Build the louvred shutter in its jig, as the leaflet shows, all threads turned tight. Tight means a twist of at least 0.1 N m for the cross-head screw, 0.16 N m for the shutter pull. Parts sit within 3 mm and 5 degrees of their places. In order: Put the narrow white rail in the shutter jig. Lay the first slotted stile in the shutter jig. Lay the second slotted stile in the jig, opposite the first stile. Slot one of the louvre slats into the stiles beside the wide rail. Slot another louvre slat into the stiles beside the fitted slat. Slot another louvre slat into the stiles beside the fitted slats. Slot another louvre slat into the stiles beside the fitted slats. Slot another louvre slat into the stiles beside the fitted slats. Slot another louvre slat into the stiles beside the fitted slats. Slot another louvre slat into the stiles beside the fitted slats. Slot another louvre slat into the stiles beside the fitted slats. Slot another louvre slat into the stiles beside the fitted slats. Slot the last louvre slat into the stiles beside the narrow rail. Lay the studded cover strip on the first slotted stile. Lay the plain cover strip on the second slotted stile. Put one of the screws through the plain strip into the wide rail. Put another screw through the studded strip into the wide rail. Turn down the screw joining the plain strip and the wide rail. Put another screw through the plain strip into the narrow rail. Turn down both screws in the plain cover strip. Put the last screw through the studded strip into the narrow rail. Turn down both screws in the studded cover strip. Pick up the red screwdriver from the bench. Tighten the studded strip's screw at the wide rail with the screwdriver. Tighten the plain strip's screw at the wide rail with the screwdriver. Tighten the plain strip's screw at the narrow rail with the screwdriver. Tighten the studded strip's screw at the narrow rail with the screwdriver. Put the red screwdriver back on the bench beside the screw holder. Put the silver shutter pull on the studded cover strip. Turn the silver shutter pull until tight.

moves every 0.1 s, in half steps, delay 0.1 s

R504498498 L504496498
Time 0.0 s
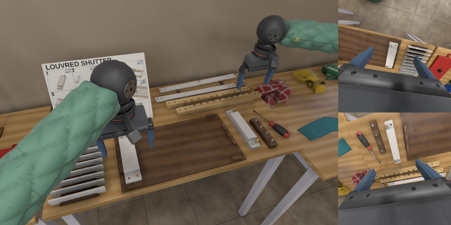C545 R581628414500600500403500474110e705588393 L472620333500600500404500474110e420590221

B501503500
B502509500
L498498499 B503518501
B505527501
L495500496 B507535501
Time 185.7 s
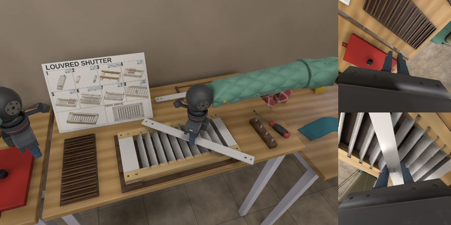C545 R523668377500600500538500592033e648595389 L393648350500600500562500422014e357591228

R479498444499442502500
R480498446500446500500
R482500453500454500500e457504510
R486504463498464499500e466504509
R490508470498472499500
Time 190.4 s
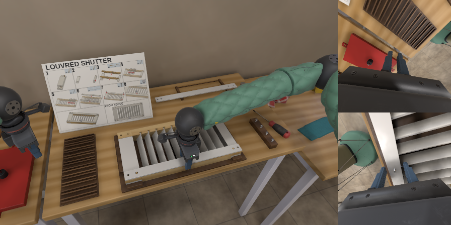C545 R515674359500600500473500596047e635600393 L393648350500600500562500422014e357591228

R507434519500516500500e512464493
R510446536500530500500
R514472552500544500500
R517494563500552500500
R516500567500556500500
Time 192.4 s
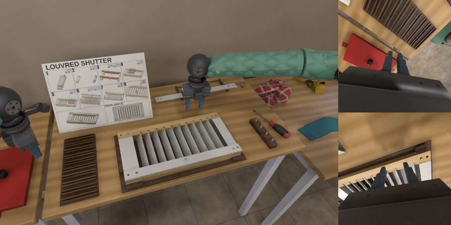C545 R528664420500600499599500511047e650594388 L393648350500600500562500422014e357591228

R514500565502552499500e479498506
R516498565502552499500
R517500563500554500500
R517500563500554500500
R516500565502554501500
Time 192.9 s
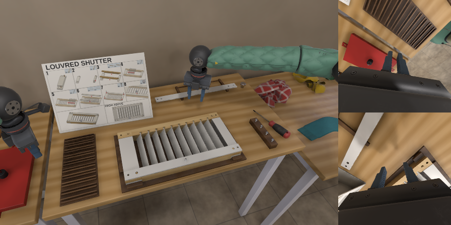C545 R532664438500600500593500463047e648594389 L393648350500600500562500422014e357591228

R517500563502552501500
R516500565500554500500
R515500563500554500500
R515498563502552501500e464502510
R516498559502548501500
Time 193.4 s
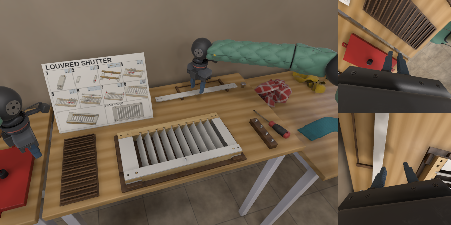C545 R535665456500600499563499422047e644595391 L393648350500600500562500422014e357591228

R514500552502544501500
R513510541500536500500
R509518532500526500503
R507524519502516501500
R504526507502508501500
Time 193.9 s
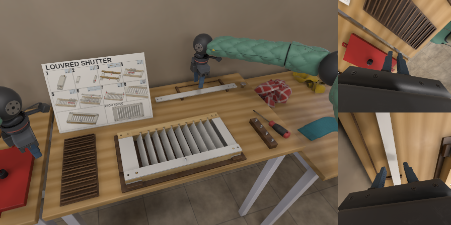C545 R538668469500600499530499405047e639596392 L393648350500600500562500422014e357591228

R502516501
R502506499
hold
hold
hold
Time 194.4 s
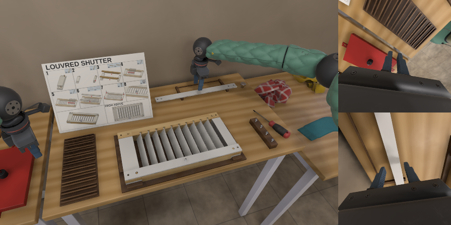C545 R538672470500600500527500404050e638598392 L393648350500600500562500422014e357591228

R502514499
R504530499
R504538499
R502536499500500500500
R503530497
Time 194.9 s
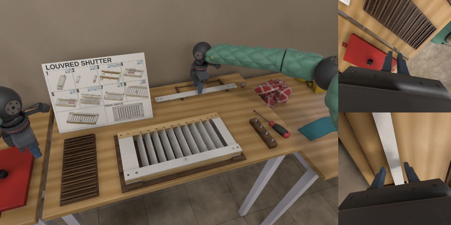C545 R539679470500600500527500404050e638600393 L393648350500600500562500422014e357591228

R503518497
R502508499
hold
hold
hold
R502496499500500500460
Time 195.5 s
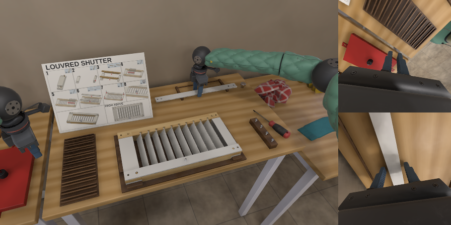C545 R539683470500600500527500404050e638603393 L393648350500600500562500422014e357591228

R502496499500500500460
R502496499500500500460
R502498499500500500490
R503486497500500500490
R503464497500500500490
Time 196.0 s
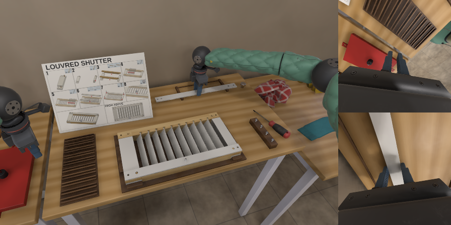C545 R539682470500600500527500404033e637603393 L393648350500600500562500422014e357591228

R502438499
R502418499
R503410490e490464497
R509410478
R517434451
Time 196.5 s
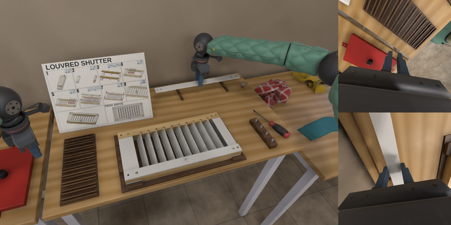C545 R539665469500600500527500404033e639595392 L393648350500600500562500422014e357591227

R526464420
R532490399
R534498391
R532498391e554494478
R531498388
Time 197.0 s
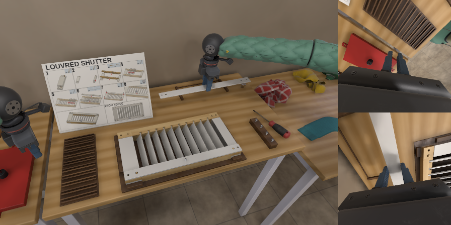C545 R546658447500600501527501404033e655590386 L393648350500600500562500422014e357591228

R531500388
R532500391
R533500393e544500478
R534500391e545498476
R532500391e540500476
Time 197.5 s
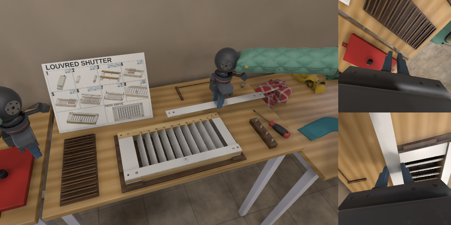C545 R554658418500600501527501404033e672588378 L393648350500600500562500422014e357591228

R530500390498498499500
R522498398498486499500
R506500416498466499500
R489502438500448500500
R475502464500440500500e472502519
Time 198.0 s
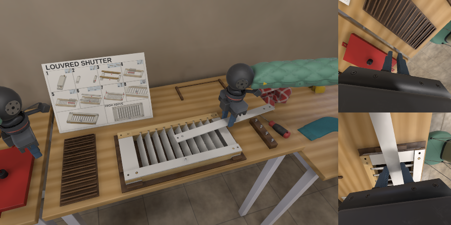C545 R557659391500600501548500412033e681588372 L393648349500600500562500422014e357591228

R467500484498438499500e462496524
R463498498498438499500
R463498504499438502500
R462498508501438502500
R461498512502436501500
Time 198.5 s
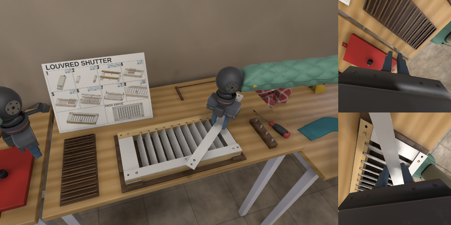C545 R548659390500600500585500448033e674588377 L393648350500600500562500422014e357591228

R459498513500436500500e446502528
R459498513500438500500e451502525
R459498513501438502500e451506523
R459500513501436502500e451510523
R461498513500436500500
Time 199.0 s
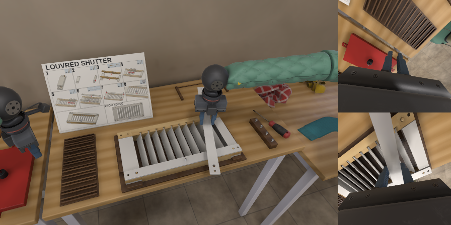C545 R536659394500600500600500505033e663589382 L393648350500600500562500422014e357591228

R461498513500436500500
R461498513499438502500
R459498513499438502500
R459498513502436501500e446508520
R459500513502436501500e449508518
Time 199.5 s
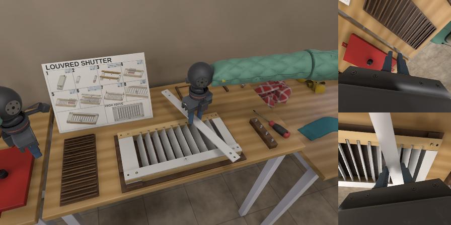C545 R525660398500600500580500560033e652591387 L393648350500600500562500422014e357591228

R461498512500438500500e451510517
R461498512499438502500e454512516
R461496513499436502500
R461498513500436500500
R459500513502436501500
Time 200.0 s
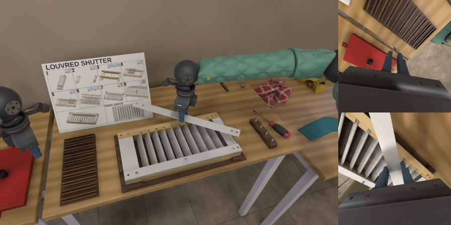C545 R514660402500600500533501594033e641592391 L393648350500600500562500422014e357591228

R461500512502440501500
R466498511500446500500
R472498509500454500500
R477504508499462502500
R486506504499474502500e474506505
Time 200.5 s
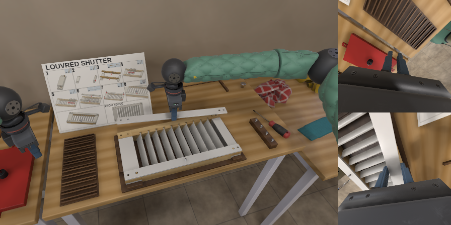C545 R504660405500600500483500599033e630595394 L393648350500600500562500422014e357591228

R496502501e482504503
R501496498502498501500
hold
hold
R500512500500498500500
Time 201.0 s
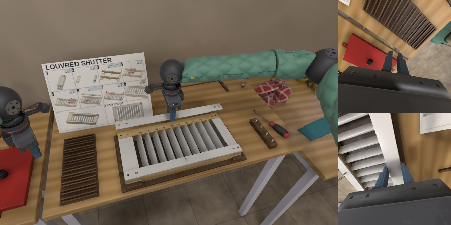C545 R502661406500600500475500597033e628595394 L393648350500600500562500422014e357591228

R500526500500496500500
R500532500500496500500
R502530499
R502528499
R502524499
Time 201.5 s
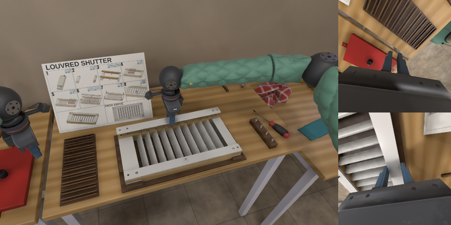C545 R502669406500600500473500596033e628599395 L393648350500600500562500422014e357591228

R502512499
hold
hold
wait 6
R502502499
R502508499
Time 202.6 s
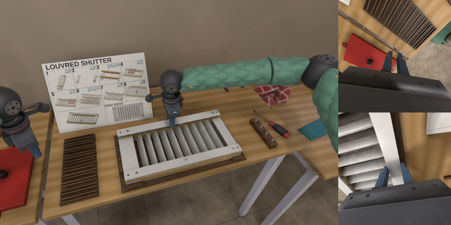C545 R502672406500600500473500596033e628601395 L393648350500600500562500422014e357591228

R502512499
R502510499
R502506499
hold
hold
hold
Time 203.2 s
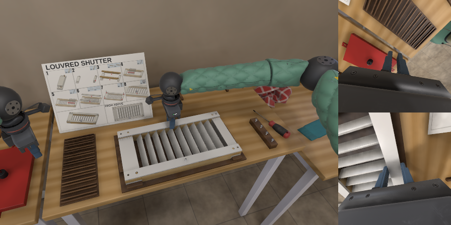C545 R502674406500600500473500596033e627602395 L393648350500600500562500422014e357591228

hold
R502500499500500500514
hold
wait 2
R503486497
R503466497
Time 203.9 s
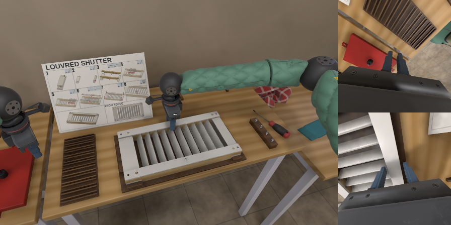C545 R502675406500600500473500596047e627602395 L393648350500600500562500422014e357591228

R511444499
R527430502e516470494
R553440503e543474490
R584472506e569492485
R604496508
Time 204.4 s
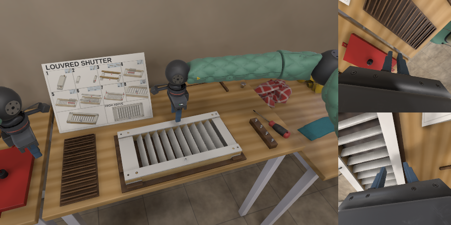C545 R510662406500600500473500596047e634596393 L393648350500600500562500422014e357591228

R608504509
R608504509
R606504508
R608504509e583510466
R604502508e580506463
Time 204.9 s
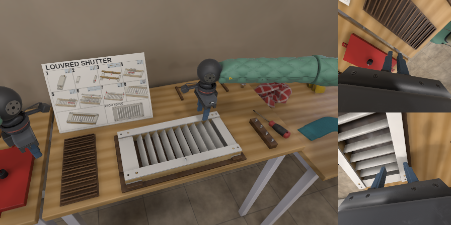C545 R538663409500600500473500596047e660598385 L393648350500600500562500422014e357591228

R606502508e581510459
R608504509e582516455
R608504509e576516454
R606504508e570514452
R604504508e569514449
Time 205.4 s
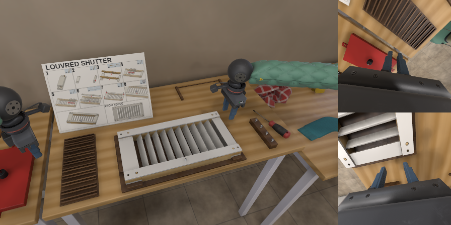C545 R567665412500600500473500596047e684600372 L393648350500600500562500422014e357591228

R608502509e568512445
R606502508
R596504507
R578512504500500500486
R558522502
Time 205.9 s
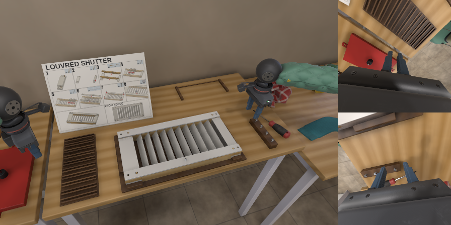C545 R593666414500600500473500596047e704604356 L393648350500600500562500422014e357592228

R535528502500500500475
R516526501
R504518499
hold
hold
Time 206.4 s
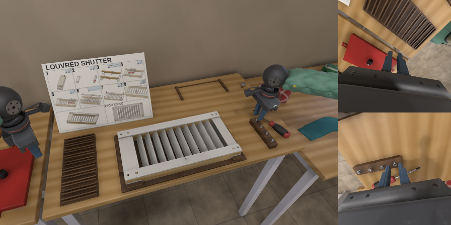C545 R600673415499600500473500596022e709607351 L393648350500600500562500422014e357592228

hold
R501498498
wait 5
R499496498
hold
R501498498
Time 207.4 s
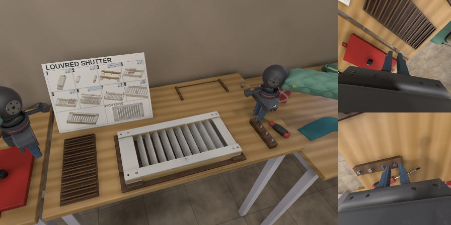C545 R599673415499600500473500596022e709607351 L393648350500600500562500422014e357592228

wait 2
R502510499
R502522499501500498497e490502512
R502524501e490500512
R502516501 Le502490515
R502508499
